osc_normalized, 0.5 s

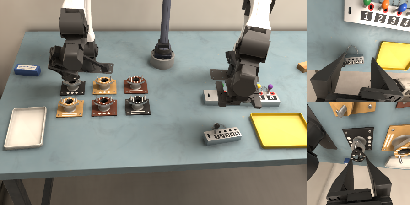R 203 -339 70, -16 -51 -85, 96 12 -25, 38. L 331 218 112, -4 2 -100, 2 100 2, 75. Camera 1092 -63 793, -73 3 -68, -2 100 6

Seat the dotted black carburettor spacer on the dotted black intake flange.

[-0.019, 0.005, -0.009, 0.003, 0.027, 0.029, 0.25, 0.000, 0.000, 0.000, 0.000, 0.000, 0.000, -1.00]
